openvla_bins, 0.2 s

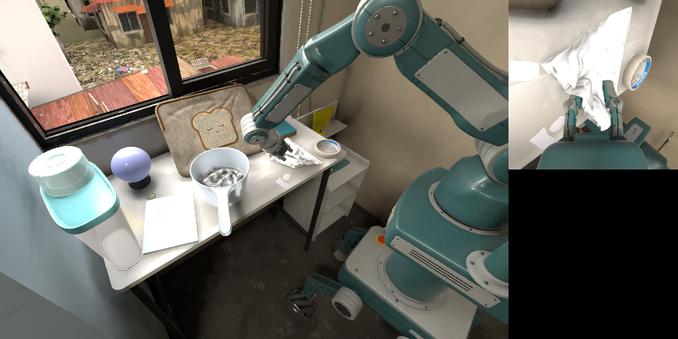R 108 -53 817, 53 29 80, 61 -78 -13, 24. Base. Camera 1311, -2 -72 -69

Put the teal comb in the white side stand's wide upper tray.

122 122 116 124 123 133 117 128 128 128
